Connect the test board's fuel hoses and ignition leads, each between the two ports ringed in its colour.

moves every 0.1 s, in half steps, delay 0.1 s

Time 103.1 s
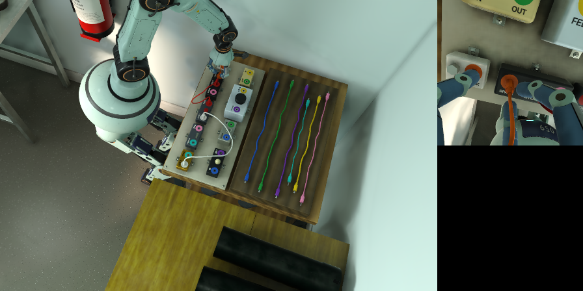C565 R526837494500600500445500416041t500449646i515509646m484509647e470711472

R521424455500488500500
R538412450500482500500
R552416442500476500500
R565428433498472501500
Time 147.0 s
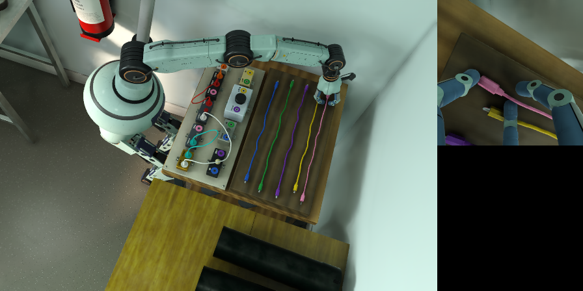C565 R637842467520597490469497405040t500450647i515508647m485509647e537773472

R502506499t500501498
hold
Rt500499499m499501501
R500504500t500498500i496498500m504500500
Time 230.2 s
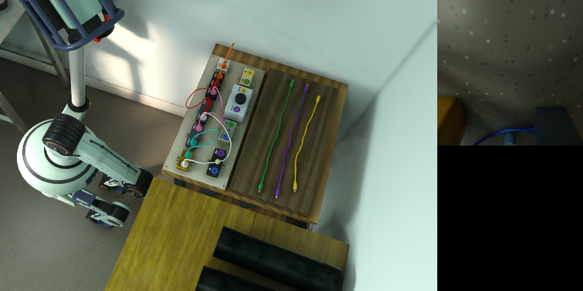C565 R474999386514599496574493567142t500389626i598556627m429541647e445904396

R502502499
hold
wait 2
R496500501
R494498502501500502500
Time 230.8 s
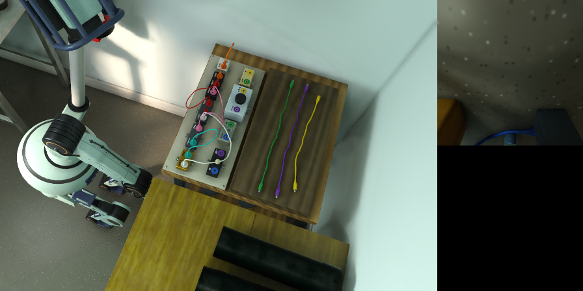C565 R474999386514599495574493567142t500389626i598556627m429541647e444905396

R492498503501500504500
R491496504502500506500
R488496504502500506500
R488496504503500508500
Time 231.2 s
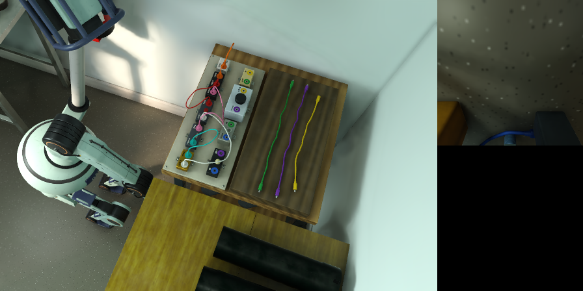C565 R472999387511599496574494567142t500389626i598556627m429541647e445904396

R486496505503500508500
R488494504502500506500
R488494504502500506500
R490496503502500506500
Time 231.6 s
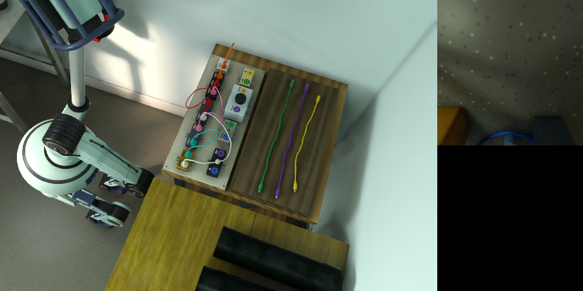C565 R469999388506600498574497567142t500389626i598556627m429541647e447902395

R491498504502500506500
R492498503
R494498502501500502500
R497498500501500502500
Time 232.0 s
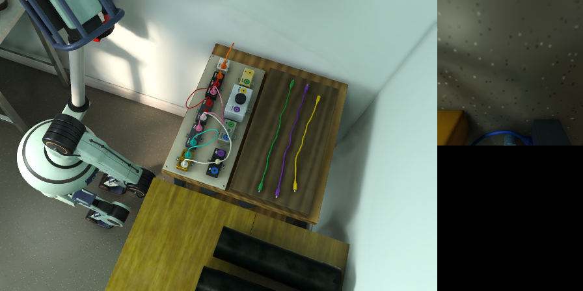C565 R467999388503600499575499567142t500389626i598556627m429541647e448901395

hold
hold
hold
Rm500500499
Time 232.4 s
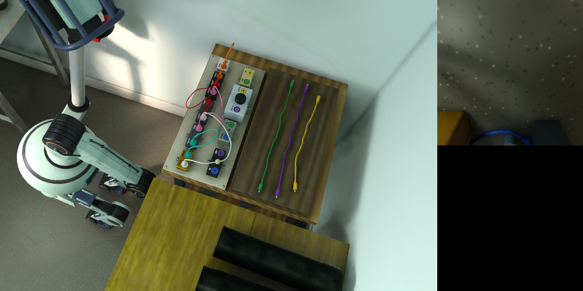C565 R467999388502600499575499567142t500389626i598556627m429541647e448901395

Rm501500500
Rm503498501
Rm505497502
Rm504498501
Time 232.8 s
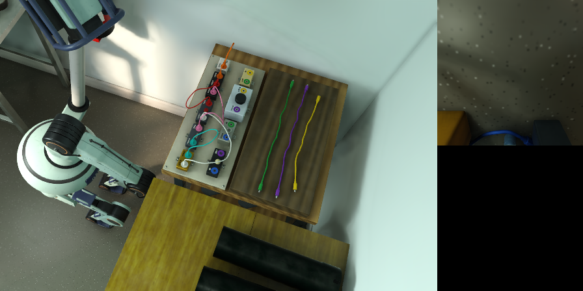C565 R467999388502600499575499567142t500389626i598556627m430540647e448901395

Rm504498501
Rm503498501
Rm504498501
hold
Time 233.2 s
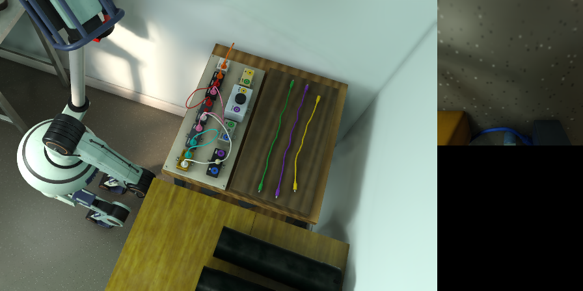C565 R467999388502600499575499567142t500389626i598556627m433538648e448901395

hold
Rm504499501
hold
Rm504499501
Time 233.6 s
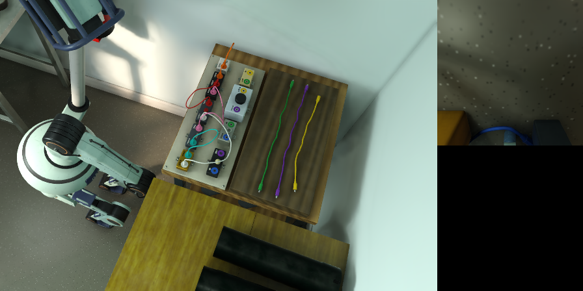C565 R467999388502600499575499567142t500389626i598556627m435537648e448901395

Rm504499500
hold
hold
hold
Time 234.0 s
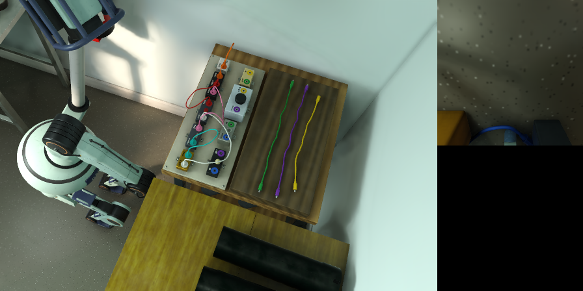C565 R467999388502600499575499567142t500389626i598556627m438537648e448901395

Rm501499499
Rm510494502
hold
Rm510494502
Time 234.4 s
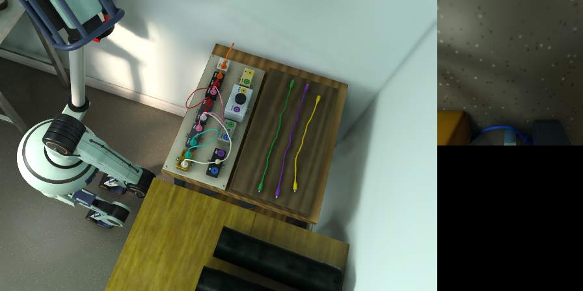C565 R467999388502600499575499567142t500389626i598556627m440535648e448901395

Rm510494502
Rm510494502
Rm510494502
hold
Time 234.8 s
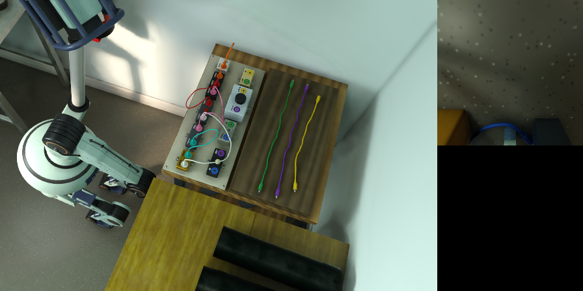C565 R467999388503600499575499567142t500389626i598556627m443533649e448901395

Rm509495501
hold
hold
R497498502
